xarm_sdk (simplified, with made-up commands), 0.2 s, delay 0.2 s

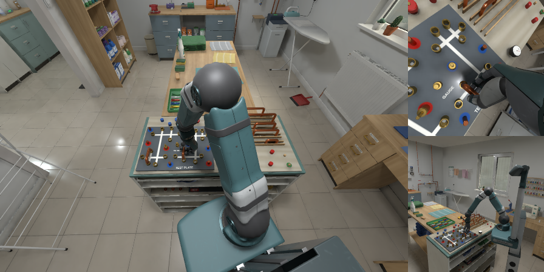R 482 88 89, 20 56 -80, -28 -75 -60, 10, tips 15 35 124, 24 60 125, 6 60 125. Base. Head -21 51. Camera 11 146 792, 58 -22 -78, -35 -94 0
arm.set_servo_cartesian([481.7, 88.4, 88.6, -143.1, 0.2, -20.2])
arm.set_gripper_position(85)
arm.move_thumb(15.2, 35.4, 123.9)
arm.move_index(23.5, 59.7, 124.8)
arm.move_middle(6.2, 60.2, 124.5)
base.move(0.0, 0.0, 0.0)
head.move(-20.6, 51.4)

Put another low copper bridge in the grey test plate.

arm.set_servo_cartesian([483.8, 88.1, 80.8, -143.1, 0.2, -21.2])
arm.set_gripper_position(0)
arm.move_thumb(16.3, 46.3, 120.3)
arm.move_index(22.6, 53.2, 122.8)
arm.move_middle(5.5, 55.3, 122.3)
